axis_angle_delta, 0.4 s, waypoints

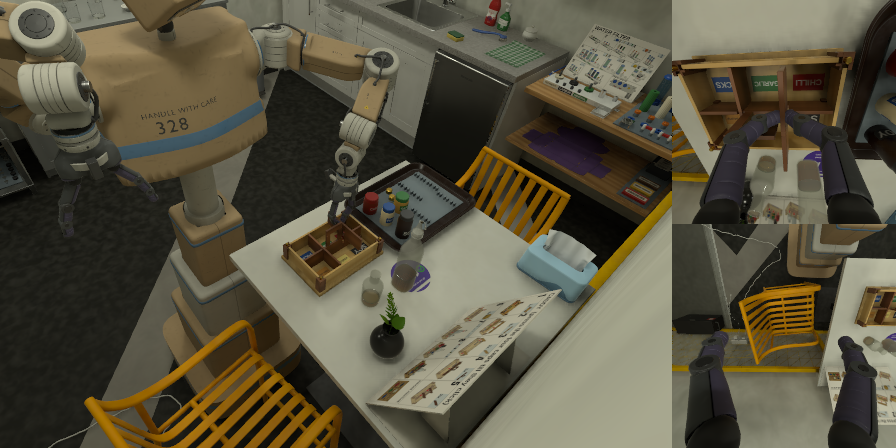R 337 -278 1406, 0 0 -100, 0 100 0, 126, tips 0 -74 146, 0 74 147. L 352 273 1063, 2 -8 -100, -2 100 -8, 0, tips 0 7 145, 0 -9 146. Base. Camera 976 -337 1947, -50 48 -72, 64 77 6

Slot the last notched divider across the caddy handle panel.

right position: 0.0 0.0 0.0; index: 0.0 0.0 0.0
left position: 0.0 0.0 -1.2; rotation: 0.04 -0.80 0.60 0.1; thumb: 0.0 -2.4 -1.4; index: 0.0 3.8 -2.7
base: 0.0 0.0 0.0
